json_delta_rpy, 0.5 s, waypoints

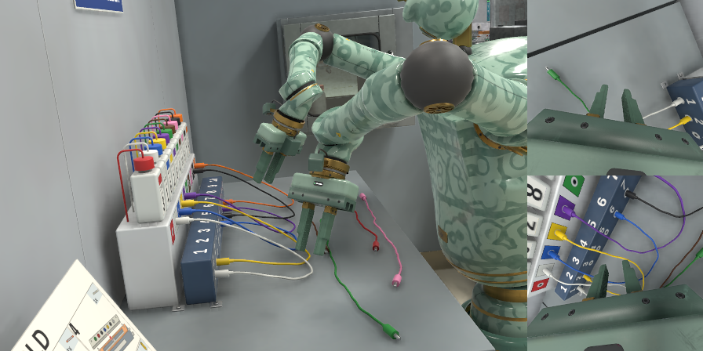R 540 -54 171, 45 -11 -88, -69 -67 -27, 26. L 477 264 124, 34 34 -88, 78 -62 6, 26. Base. Camera 561 1211 504, -2 -97 -25, -99 4 -9

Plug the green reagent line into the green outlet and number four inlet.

{"right": {"position": {"x": -89.4, "y": -68.2, "z": -40.7}, "rotation": {"roll": -8.7, "pitch": 5.3, "yaw": -27.7}}, "left": {"position": {"x": -66.5, "y": 64.0, "z": -21.5}, "rotation": {"roll": 1.5, "pitch": 1.5, "yaw": 32.7}}}
